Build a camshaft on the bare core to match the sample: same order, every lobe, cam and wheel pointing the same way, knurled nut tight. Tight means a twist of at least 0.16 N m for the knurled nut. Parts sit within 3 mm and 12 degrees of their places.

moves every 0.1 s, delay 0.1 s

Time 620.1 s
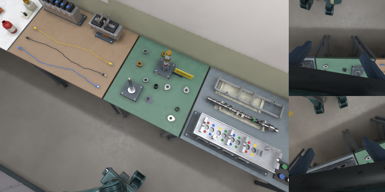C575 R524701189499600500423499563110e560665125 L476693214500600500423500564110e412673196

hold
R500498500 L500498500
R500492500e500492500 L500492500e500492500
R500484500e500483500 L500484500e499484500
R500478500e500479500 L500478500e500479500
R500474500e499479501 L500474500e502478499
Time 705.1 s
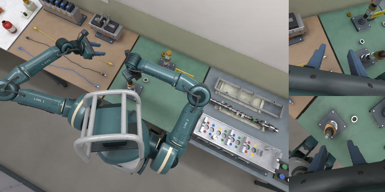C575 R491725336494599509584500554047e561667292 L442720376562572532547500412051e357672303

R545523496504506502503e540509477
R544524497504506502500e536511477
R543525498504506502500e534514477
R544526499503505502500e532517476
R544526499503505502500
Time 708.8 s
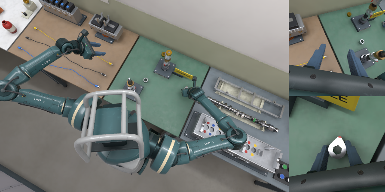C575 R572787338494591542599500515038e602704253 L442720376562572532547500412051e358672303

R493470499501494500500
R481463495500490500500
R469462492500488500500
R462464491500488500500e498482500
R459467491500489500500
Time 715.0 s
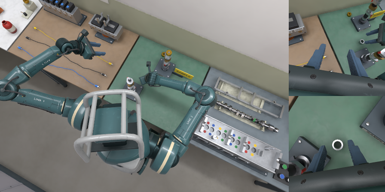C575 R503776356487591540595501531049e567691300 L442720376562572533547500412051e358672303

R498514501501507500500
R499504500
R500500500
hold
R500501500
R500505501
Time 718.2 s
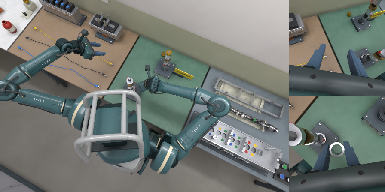C575 R500742335480590538588500547031e574669282 L442720376562572532547500412051e358672303

R475463485500492500500
R472466490500492500500
R473476499499492500500
R477487506500492500500e485496510
R487495506
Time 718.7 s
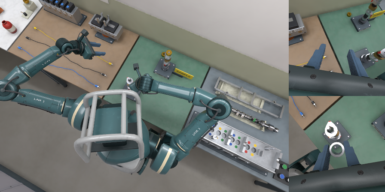C575 R486725330475591534580500560031e567664284 L442720376562572533547500412051e358672303

hold
hold
hold
R492500510
R485501519
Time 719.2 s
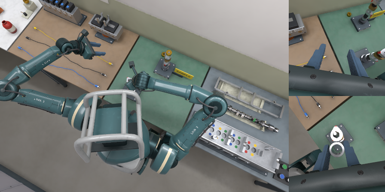C575 R484724332474590534579500562031e565663286 L442720376562572533547500412051e358672303

R486507518
R491513512
R496515505
R499516501
R500516500
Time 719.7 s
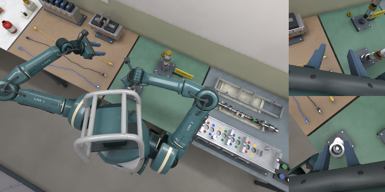C575 R478730339474591534579499562031e560666291 L442720376562572533547500412051e358672303

R500515500
R500514500
R500512500
R500507500
hold
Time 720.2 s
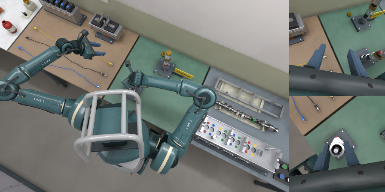C575 R478737339474590534579500562031e560668293 L442720376562572532547500412051e358672303

hold
R501502500499500500516
hold
R500501500
hold
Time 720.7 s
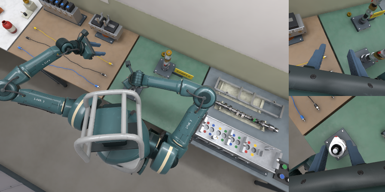C575 R478738339474591533579500562047e560669294 L442720376562572532547500412051e358672303

hold
hold
hold
Le495511504
Le490523508
L499500500e489529510
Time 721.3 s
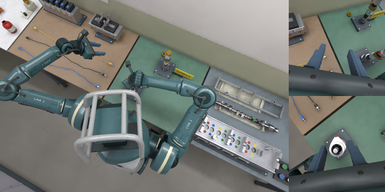C575 R478738339474591533579500562047e560669294 L443720376562572532546500411051e355677305

Le491530510
L500501500e493528510
Le495528511
Le496526510
L499500500e498522509
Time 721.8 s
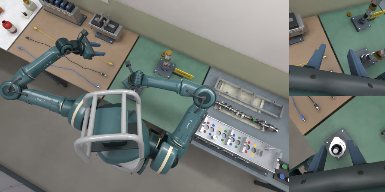C575 R478738339474591533579500562047e560669293 L443720376562571533546500411051e352693310

Le499521509
Le499518507
L500501500499500500500e499516506
Le500511505
hold
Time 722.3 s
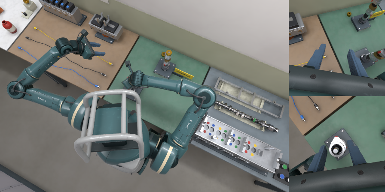C575 R478738339474591533579500562047e560669294 L442720376562572532546500411051e351701313

hold
R508492490 L512508504499500502500
R518484480 L525516509499501503500
R529481477502504501500e528487469 L535521514498502504500
R536482478504508503500e533488461 L540524517497502505500
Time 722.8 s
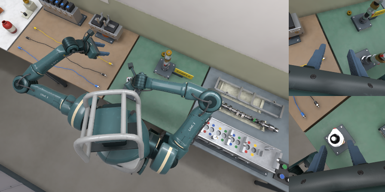C575 R486732332474590535580500560047e567665286 L452726380559575530545500411051e357706326

R544486484504509503500 L542526519497501505500
R550491491503508503500 L542526519498501505500
R553494494503507502500 L543525518498501505500e541518540
R553496495503506502500 L543525518498501505500
R553496495504505502500 L542524517499501504500
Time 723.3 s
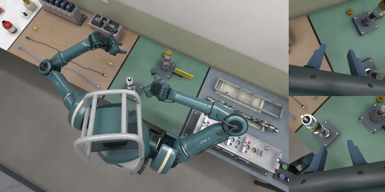C575 R512727326475585545588500548047e589670261 L475740389553581524542500409051e379718351

R553497494503505501500e528524450 L543525516499501504500
R553496492503505501500e521524449 L543525516499501504500
R552495491503505501503 L543524515499501503500
R552496489503505501500 L543524514499501503500
R551497488503505501500 L544525514499501502500
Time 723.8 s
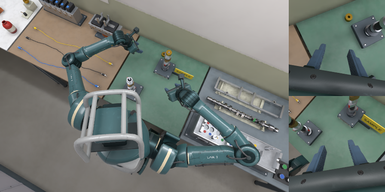C575 R541725321477582553592500539050e600686233 L499753397547586521540500408051e404725362

R551496486503506501500 L544525514499501502500
R550495483503507501500 L543526513499501502500
R549495480504507501500 L543526512500501502500
R549495479504507501500 L543527511500502502500
R548494477504509501500 L542529510499502502500
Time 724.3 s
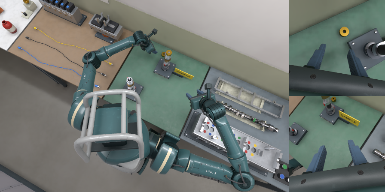C575 R569722311482577561596500528050e599703209 L524768403544588517537500407051e431728364

R545494476504510501500 L539530509499501502500
R538495479505509501500 L530529506500501503500
R529496485504508501500e490519484 L519525504500502503500
R516497493502505500500 L508514503
R505499498 L501504503500500500500
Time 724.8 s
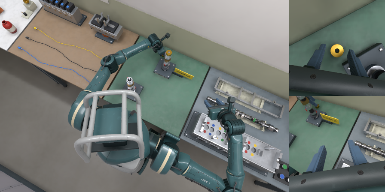C575 R587720301490572569599500513050e593714197 L538781405540591515534500406051e451730359

L499500502
hold
hold
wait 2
L500500501
hold
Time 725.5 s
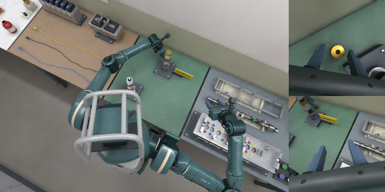C575 R587720301491572569599500513050e593714197 L538782406540590515535500406051e452730359

hold
hold
L502504497
L503508495
L503508497
L501506499
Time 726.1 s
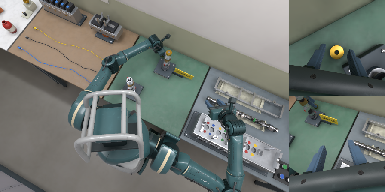C575 R587720301491572569599500513050e593714197 L539784405540590515535500406051e452731358

L499507500
L499509500
L500507500
hold
hold
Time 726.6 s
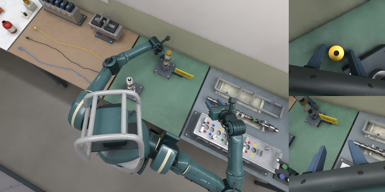C575 R587720301491572569599500513050e593714197 L539787405540590515535500406051e453732357

L500500500500500500477
hold
hold
hold
hold
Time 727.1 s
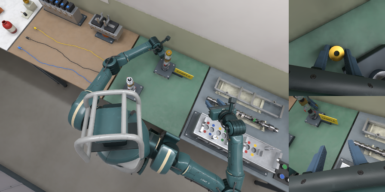C575 R587720301491572569599500513050e593714197 L539787405540590515535500406034e453732357

hold
L499497500
L498485499500502500500
L494472498500506500500
L482466491500510500500
L469467485500513500500
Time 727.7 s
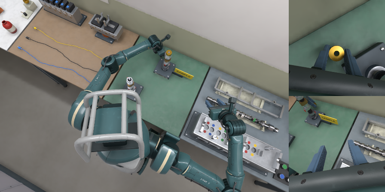C575 R587720301491572569599500513050e593714197 L537779404541590513529500404034e446729361

L461470481500514500500
L459473478499513500500
R500500500 L459475476499512500500
L459475475499511500500
L459475474499510500500
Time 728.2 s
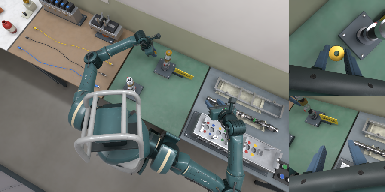C575 R587720301491572569599500513050e593714197 L515764393543590503506501400033e420727364

L461475473499510500500
L462475472499509501500
L462474471499509501500
L463473470499509500500
L465473469500509500500
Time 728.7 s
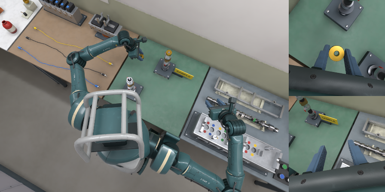C575 R587720301491572569599500513050e593714197 L494750378542591496489501401033e399722361

L467473467500509500500
L469472465499509500500
L471472463499510500500
L473472462499510500500e478485489
L478472460499510500500
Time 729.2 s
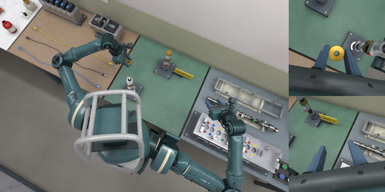C575 R587720301491572569599500513050e593714197 L476735360541591489472501404033e384716355

L484473458499511500500
L496482464499512500500
L505490473500511501500
L506496485
L503499495499502500500
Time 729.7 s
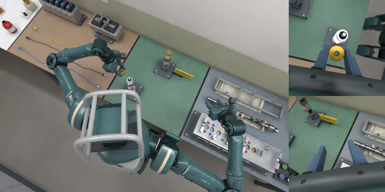C575 R587720301491572569599500513050e593714196 L472725342537591482454501411033e386712356

hold
hold
L509500495
L518501489
L520504488
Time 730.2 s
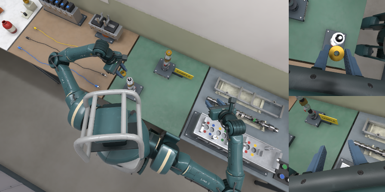C575 R587720301491572569599500513050e593714196 L475725340537591480453500411033e390713358

L518507490
L510509494
L503510498
L500510500
L500509501
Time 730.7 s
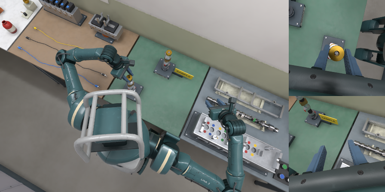C575 R587720301491572569599500513050e593714196 L481730336537591480453500412034e394715360

L500505501
hold
hold
hold
L501504501501500500514
hold
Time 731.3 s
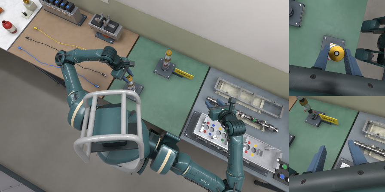C575 R587720301491572569599500513050e593714196 L481731336538590480453500412036e394715360

hold
hold
L499498500500498501500
L499497500501495503500
L500498500502491506500
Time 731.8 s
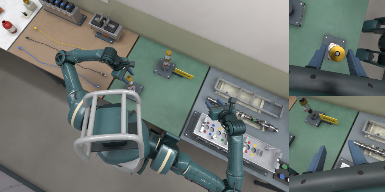C575 R587720301491572569599500513050e593714196 L481731336537591483457500410047e394714360

L501499500503488508500
L500500501503487509500
L500501501503487509500
L499501501503486509500
L499500501502486509500
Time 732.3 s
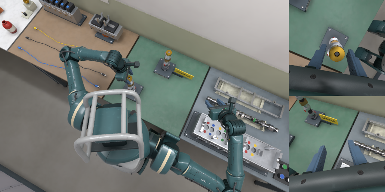C575 R587720301491572569599500513050e593714196 L481732336524597495480500402047e403709363

L499500500501486510500e513484504
L499501500501486510500e512478502
L499501500500486509500e510477500
L499500500499487509500e509477499
L499500500499489508500
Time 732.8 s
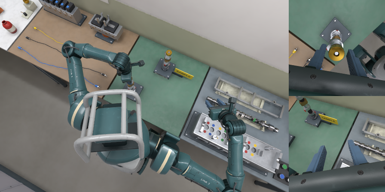C575 R587720301491572569599500513050e593714196 L480732337506600500506500400047e409698364

L499500500500492506500e506487499
L499500500500495503500
hold
hold
hold
Le498493498
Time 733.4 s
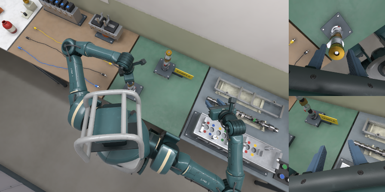C575 R587720301491572569599500513050e593714197 L480732337500600500515500401047e411694364

Le495485496
Le494481494
Le494480493
hold
hold
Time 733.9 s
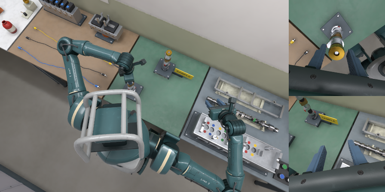C575 R587720301491572569599500513050e593714196 L479732337500600501514501401047e408686361

hold
L501500500500479500500
L500500500500457500500e498489496
L500500499499450500500
L500500499499450500500
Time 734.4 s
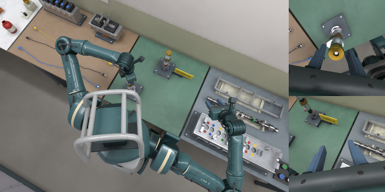C575 R587720301491572569599500513050e593714196 L480732337500600500553500415047e408683360

L500500500500450500500
L500500500500449500500e497488494
L500500500500449500500
L500499500500450500500
L500499500500450500500
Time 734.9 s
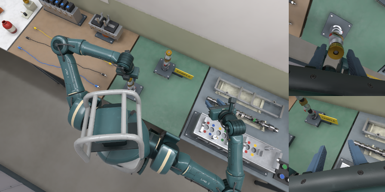C575 R587720301491572569599500513050e593714197 L479732336500600500600500495047e407677358

L500500500499450500500
L500500500499449500500e499487493
L500500500500453500500
L500500500500471500500
hold
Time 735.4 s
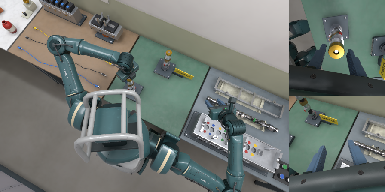C575 R587720301491572569599500513050e593714196 L479732336500600500567500575047e406672355

hold
L499500500500500500476
hold
L500500500
hold
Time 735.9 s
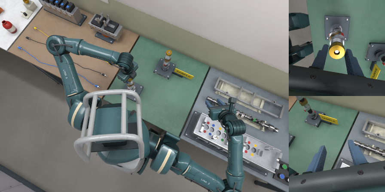C575 R587720301491572569599500513050e593714196 L479732336500600500564500577034e406672355

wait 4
L501502500
hold
hold
L500502500500522500500
L500502500501545500500
L500502501501553500500
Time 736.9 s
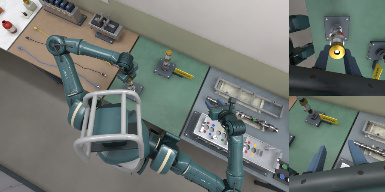C575 R587720301491572569599500513050e593714196 L479732336500600500579500561032e406674356

L501502501500554500500
L501502501500554500500e501510505
L501502501500554499500
L501502501500554500500
L502502501500554500500
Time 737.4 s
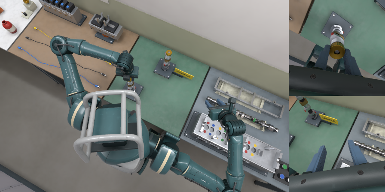C575 R587720301491572569599500513050e593714196 L479732336500600500594500465032e407681359

L502502501500554499500e501511505
L502502501500554499500
L502502501500554499500
L503502500500554499500
L503502500500554499500e503509503
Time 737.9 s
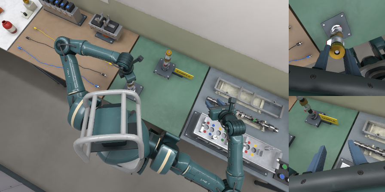C575 R587720301491572569599500513050e593714196 L479732336500600500521500402032e408687362

L503502500500554499500
L503502500500554499500
L503502499500554499500
L503502499500554499500e504509503
L502503499500554499500
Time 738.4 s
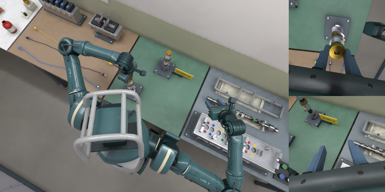C575 R587720301491572569599500513050e593714197 L479732337500600500428500430032e410692363

L502503499500554499500
L502503498500554500500e503506502
L502503498500554500500e500498500
L502503498500555499500
L501503498500555500500e502507502
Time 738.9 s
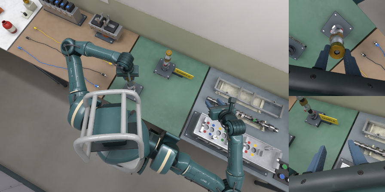C575 R587720301491572569599500513050e593714196 L479732337500600501403500523032e411694364

L501503498500554500500e499499500
L501503498500554500500
L500503498500554500500e501505501
L500503499500554500500
L500503499500551500513
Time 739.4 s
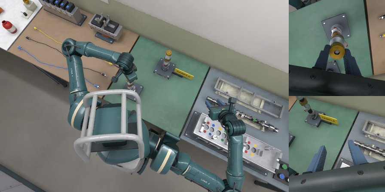C575 R587720301491572569599500513050e593714196 L480732337500600501468500595032e411696364

L500503499500532500500
L500502499500512500500
L500500500
hold
hold
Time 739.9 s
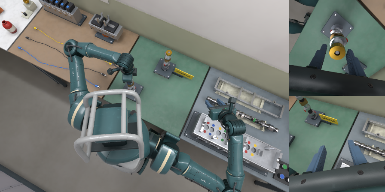C575 R587720301491572569599500513050e593714196 L480733336501600500507500600045e412698365

L500500500500478500500
L500500500500457500500e497491498
L500500500500450500500
L500500500499450500500
L500499500499449500500e496489497
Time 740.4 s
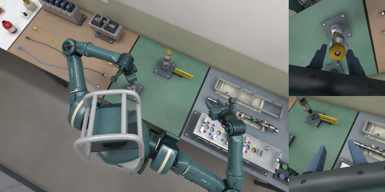C575 R587720301491572569599500513050e593714196 L480733336500600500441500581045e411695364

L500499500500449500500
L499500500500450500500
L500500500500450500500
L500500500500449500500e496490497
L500500499500449500500
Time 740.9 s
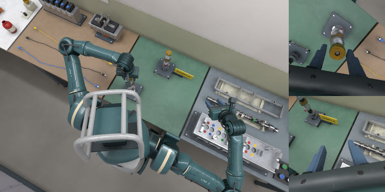C575 R587720301491572569599500513050e593714196 L479733337500600500400500497045e409689362

L500499500500450499500
L500499500500450499500e496489496
L500500500499449500500
L500500500499450500500
L500500500500450500500e498489495
